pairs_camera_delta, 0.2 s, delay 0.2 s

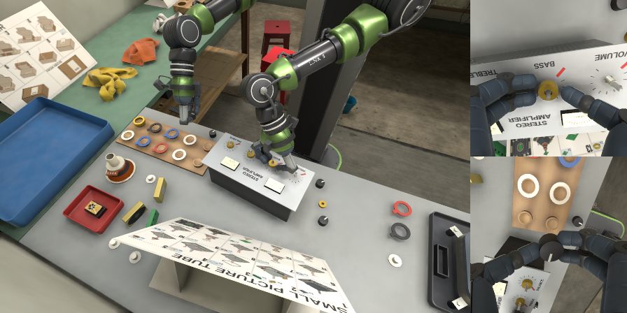R -131 -117 752, 4 58 81, 13 -81 57, 17, tips 0 -16 129, 12 18 131, -12 17 131. L 105 24 697, 3 58 81, 70 57 -43, 26, tips 0 22 130, 12 -21 131, -12 -21 131. Base. Camera 703, -4 -58 -81

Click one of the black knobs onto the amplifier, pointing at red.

R: position x=+0 y=+0 z=+0 grip=-15 thumb thumb_x=+0 thumb_y=+10 thumb_z=-5 index index_x=+0 index_y=-12 index_z=-7 middle middle_x=+0 middle_y=-11 middle_z=-6 | L: position x=+0 y=-2 z=+0 rotation rx=-1.5 ry=-33.4 rz=-47.4 thumb thumb_x=+0 thumb_y=-1 thumb_z=+0 index index_x=+0 index_y=+0 index_z=+0 middle middle_x=+0 middle_y=+0 middle_z=+0 | base forward=+0 left=+0 turn_left=+0.0
